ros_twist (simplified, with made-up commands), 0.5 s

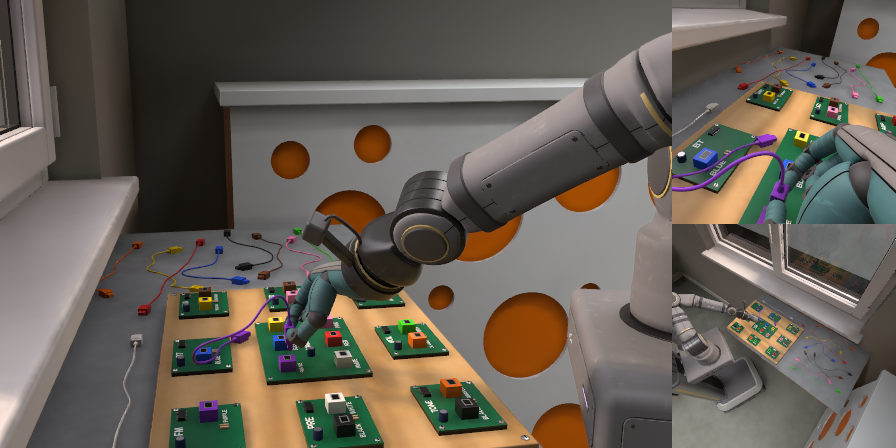R 463 84 855, 55 19 -81, 33 -94 1, 3, tips 14 28 90, 15 49 91, 5 37 53. Base. Camera 261 772 1133, 21 -95 -22, -98 -21 -1

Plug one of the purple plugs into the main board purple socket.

twist: {linear: {x: 0.003, y: 0.005, z: -0.009}, angular: {x: -0.03, y: -0.03, z: 0.05}}
gripper: {position: 0.000}
thumb: {thumb_x: 0.000, thumb_y: 0.000, thumb_z: 0.000}
index: {index_x: 0.000, index_y: 0.000, index_z: 0.000}
middle: {middle_x: 0.000, middle_y: 0.000, middle_z: 0.002}
cmd_vel: {linear: {x: 0.000, y: 0.000}, angular: {z: 0.000}}
